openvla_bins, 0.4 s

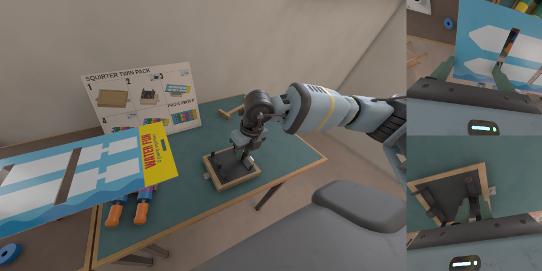R 148 71 509, 1 71 70, 92 -27 26, 23. L -350 115 160, 0 71 71, 93 -27 26, 87. Base. Head -22 45. Camera 464, 0 -70 -71

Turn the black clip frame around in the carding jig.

128 128 129 128 128 128 41 128 128 128 128 128 128 195 128 128 128 128 128
